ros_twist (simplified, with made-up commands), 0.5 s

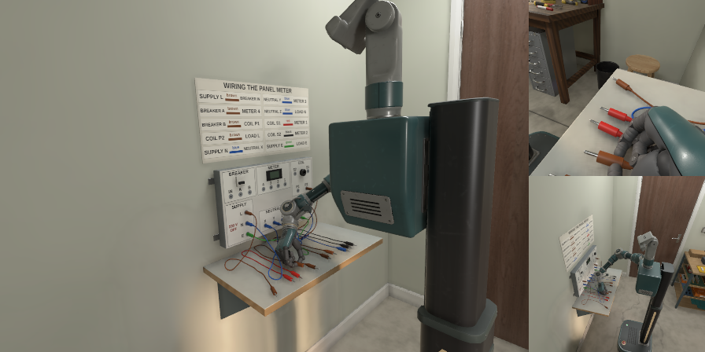R 388 -65 8, -51 -3 -86, -8 100 1, 0, tips 18 35 106, 19 56 108, 6 43 68, -10 40 60, -21 39 55. Base. Camera -235 580 474, 76 -63 -15, -64 -76 -6

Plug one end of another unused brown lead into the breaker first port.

twist: {linear: {x: -0.015, y: 0.008, z: 0.095}, angular: {x: -0.19, y: -0.23, z: 0.55}}
gripper: {position: 0.000}
thumb: {thumb_x: -0.001, thumb_y: -0.011, thumb_z: 0.010}
index: {index_x: -0.002, index_y: 0.010, index_z: 0.011}
middle: {middle_x: 0.000, middle_y: 0.002, middle_z: -0.008}
ring: {ring_x: 0.000, ring_y: 0.002, ring_z: -0.005}
little: {little_x: -0.003, little_y: 0.003, little_z: -0.007}
cmd_vel: {linear: {x: 0.000, y: 0.000}, angular: {z: 0.000}}
